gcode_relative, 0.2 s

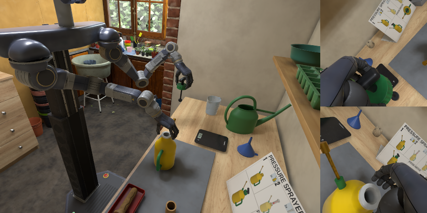R 486 121 240, 0 0 -100, 97 26 0, 68, tips 15 5 124, 22 89 125, 4 88 125, -13 86 122, -27 89 109. L 457 413 410, 0 0 -100, -97 26 0, 56, tips 15 -13 124, 21 -84 126, 4 -83 125, -13 -76 121, -28 -78 109. Base. Camera 735 -578 855, -33 79 -51, 91 42 5

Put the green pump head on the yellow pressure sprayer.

T1 G91 G1 X-0.1 Y-4.5 Z12.4 A0.0 B0.0 C0.0 S67.3
T2 G91 G1 X0.0 Y0.0 Z0.0 A0.0 B0.0 C0.0 S41.1
